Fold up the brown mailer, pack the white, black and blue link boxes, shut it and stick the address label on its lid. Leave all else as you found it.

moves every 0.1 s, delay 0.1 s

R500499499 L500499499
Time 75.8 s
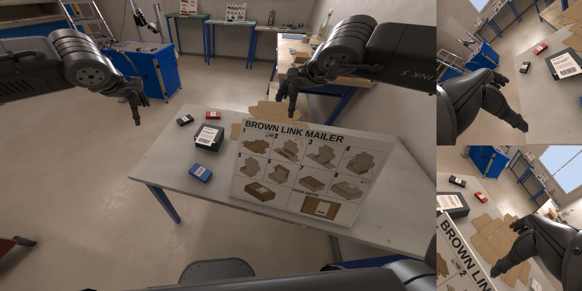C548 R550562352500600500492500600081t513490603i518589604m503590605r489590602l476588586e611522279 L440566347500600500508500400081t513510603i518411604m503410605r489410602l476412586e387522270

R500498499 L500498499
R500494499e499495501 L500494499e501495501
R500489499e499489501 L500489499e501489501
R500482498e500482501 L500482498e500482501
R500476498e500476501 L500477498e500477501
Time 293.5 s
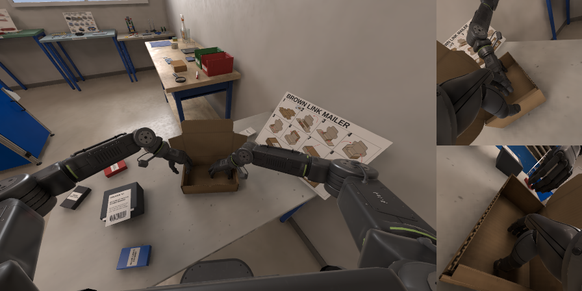C547 R502648339499600500401499512066t512500604i518578606m503579605r489579603l477579590e586586301 L462626334504600491400504493029t513482605i518440605m504440605r489439602l477437592e392576281

Li500499500
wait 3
L500501500
L500502501
hold
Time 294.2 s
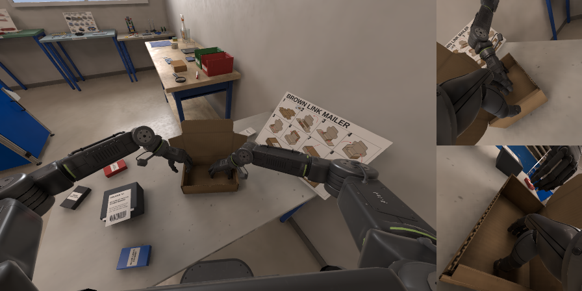C547 R502648339499600500401499512066t512500604i518578606m503579605r489579603l477579590e586586301 L462626334504600492400504494032t513483605i518438605m504439605r489438602l477436592e391576281

hold
L500501500
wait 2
R501504498
R501498498
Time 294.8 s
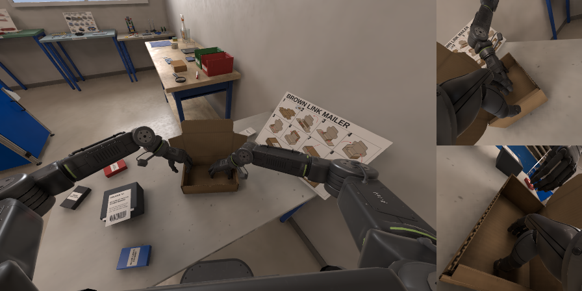C547 R502648339499600500401499512066t512500604i518578606m503579605r489579603l477579590e586586301 L462626334504600492400504494032t513483605i518438605m504439605r489438602l477436592e392576281

R501491499
R501486499
R501486499t500499500m501500500
hold
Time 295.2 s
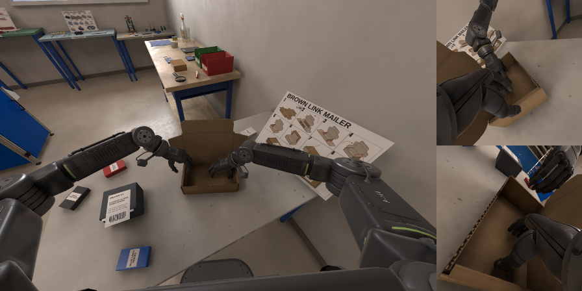C548 R502645338500600500401500512065t512501604i517578606m503578605r489579603l477579590e587585300 L462626333504600492400504494032t513483605i518438605m504439605r489438602l477436592e392576280

hold
hold
R500500499
hold
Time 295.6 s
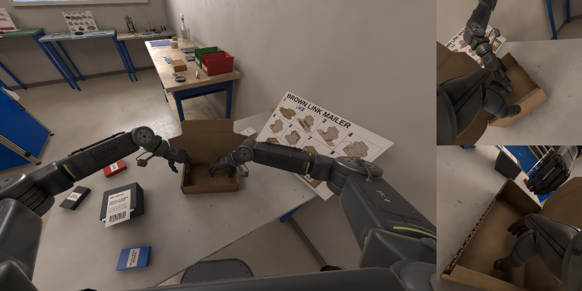C548 R502644338501600500401501511066t512500604i517578606m504579605r489579603l477579590e587584300 L462626333504600492400504494032t513483605i518438605m504439605r489438602l477436592e392576280

R500498498 L500498499
R500492499e499491501 L500492499e501492501
R501483499e499482501 L500483499e501483501
R501474499e499474501 L500474499e501475501
R501467499e500471501 L501467499e500471501
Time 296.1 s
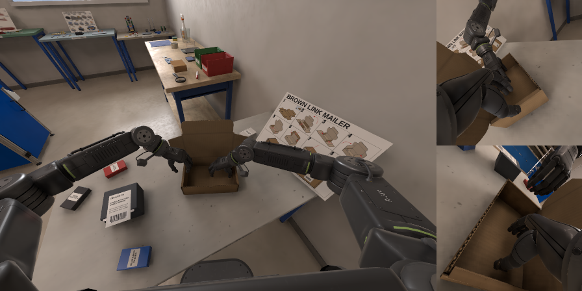C548 R502644338501600500401501512066t512500604i517578606m504579605r489579603l477579590e587583301 L462626333504600492400504494032t513483605i518438605m504439605r489438602l477436592e391575280

R500468499e500472501 L501468499e501472501
R500471499e499473501 L501471499e501473501
R500473499e499474500 L500472499e501474501
R500474499e499474500 L500474499e501474501
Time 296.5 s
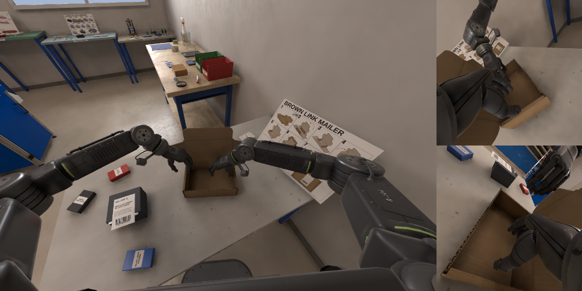C548 R502643338501600500401501512066t512500604i517578606m504579605r489579603l477579590e587583301 L462624333504600492400504494032t513483605i518438605m504439605r489438602l477436592e391575280

R500473499e499474500 L500473499e501474501
R500477498e498475500 L500477499e502475501
R500484499e497481500 L500484499e502481501
hold
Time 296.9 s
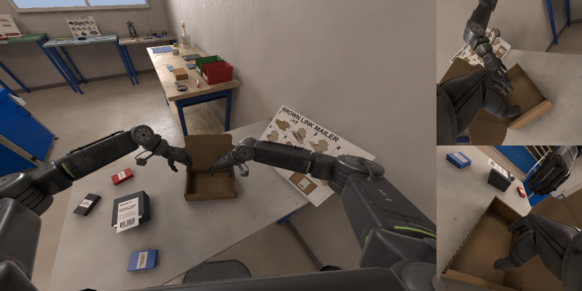C548 R502643338501600500401501512066t512500604i517578606m504579605r489579603l477579590e587583301 L462625333504600492400504494032t513483605i518438605m504439605r489438602l477436592e391575280

hold
hold
hold
hold
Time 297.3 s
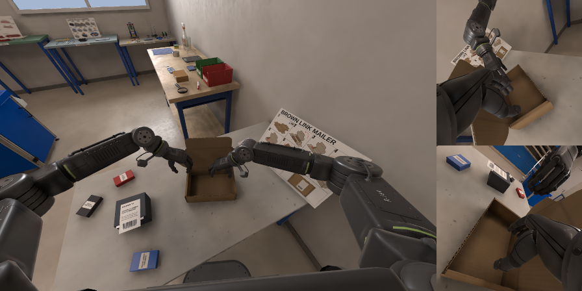C548 R502645338501600500401501511066t512500604i517578606m504579605r489579603l477579590e587584301 L462626333504600492400504494032t513483605i518438605m504439605r489438602l477436592e392576280

R503496497501502500500 L499499497500498500500
R516484492501508502500t500499500i500501499m500501500r500501500l500502499 L492501492501492500500t499503500i500497500m500497500r500497500l500497500
R533472486502515504500t500498500i500502499m500502500r500502500 L483504486502485499500t499502500i500498500m500498500l500498500
R550472480503520505500 L476507480503479499500t500505500i500495500m500495500r500495500l500495500
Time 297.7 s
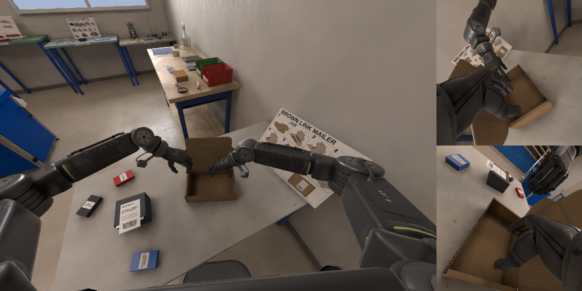C548 R503643338500600500401500514066t512500604i517578606m504579605r489579603l477579590e589583299 L461626332505600492400504491033t513483605i518438605m504438605r489438602l477436592e391575279

R560480476503522505500i500502500r500502500l499503499 L474507477504476499500t500502500i500499500m500498500r500498500l500499500
R565491476503522506500 L473508477503476499500t500506500i500494500m500494500r500494500l500495500
R567497477503522506500t501499500i500501500m500501500l499503499 L473508478503476499500t500502500i500499500m500499500r500499500l500499500
R568500478503522506500 L473509480503476499500t500507500i500493500m500494500r500494500l500494499
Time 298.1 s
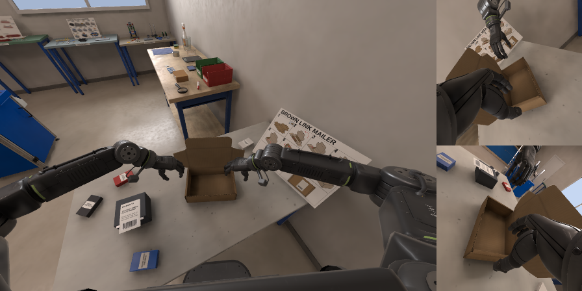C548 R520636332495600505407494537070t512498604i518581605m504580605r489581603l477581590e608578286 L453629327507600497406506467041t513487605i518434605m503434605r489433602l477432592e381574266

R568501477503522505500t500498500i500501500m500502500r500501500l500501499 L473509479503476499500t500502500i500498500m500498500r500498500l500498499
R568501476503521505500 L473509478503476499500t500507500i500493500m500493500r500493500l501496500
R568501476503521505500i500501500r500502500l500501499 L473508477503476499500t500503500i500498500m500497500r500497500l500497500
R568501477503521505500i500501500l500503499 L473508478504476499500t500507500i500493500m500493500r500493500l501496499
